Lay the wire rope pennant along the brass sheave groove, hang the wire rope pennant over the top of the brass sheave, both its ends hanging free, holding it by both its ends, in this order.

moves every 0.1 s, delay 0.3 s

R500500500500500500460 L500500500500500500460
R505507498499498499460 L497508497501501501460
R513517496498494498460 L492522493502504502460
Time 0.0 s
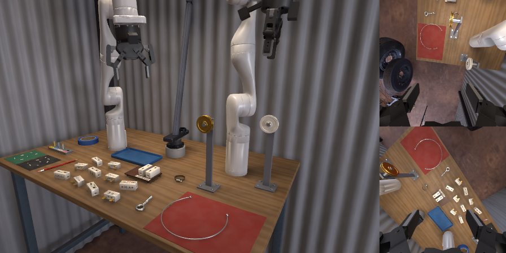C515 R452513440507600497407505462085e417445514 L550498414492600497541506591085e544436491

R521528494497491496460 L488536489504506503500
R526535492495489495478 L485543486504508503460
R528539491494487495500 L484548486505509504475
R529540492494486494500 L484549487505509505500
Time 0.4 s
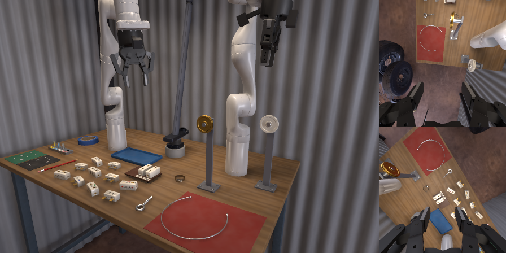C515 R456518438509599496410506457038e417445514 L547504412490600500545504589062e545436489

R528540492494487493500 L485550488505509505500
R526541492494487493500 L485551489504509505500
R526542492494486493500 L485551491504509505500
R525543492494486494500 L486551492505509504500
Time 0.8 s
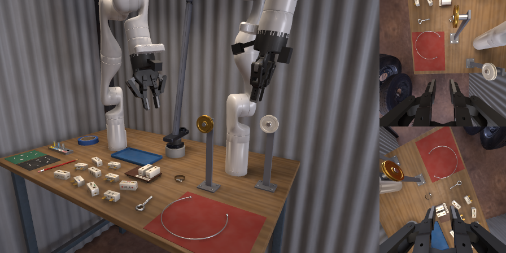C515 R467533435517598491419509442027e418446512 L541523406485599509555501584027e548436477

R524543493493486493500 L487551493505510504500
R523544494493485493500 L488552495505510505500
R521545494493485493500 L489552497505510505500
R521546494494485492500 L489552499505510505500
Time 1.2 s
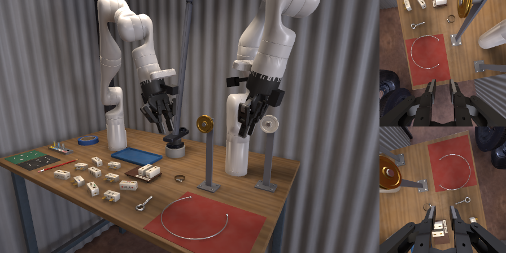C515 R480554432530595488436510424027e419449506 L534548401480596521568498574027e552438459

R519547495494485492500e492523464 L489551501505510505500
R517546495493485493500 L491551502506510505500
R517543497493485493500 L492549504506509505500
R514542497494486493500 L493547505505509505500
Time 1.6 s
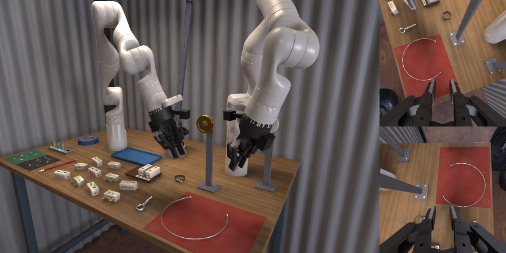C515 R489574429542590488457508410027e418456493 L529571401477592533578498562027e555446437

R511537497495488493500 L495540505504508504500
R508530498496490494500 L496532505503506503500
R505519498497493496500 L497520504502504502500
R502508499 L499509502501502501500
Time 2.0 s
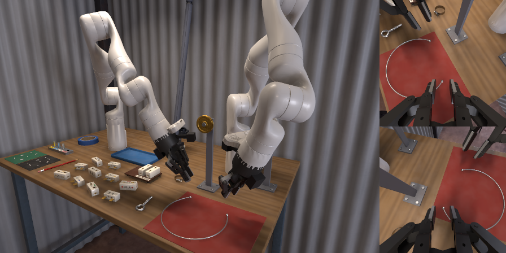C515 R496593428552585491478503402027e414469477 L526593402476586544587499550027e558459415

R501502499
hold
hold
hold
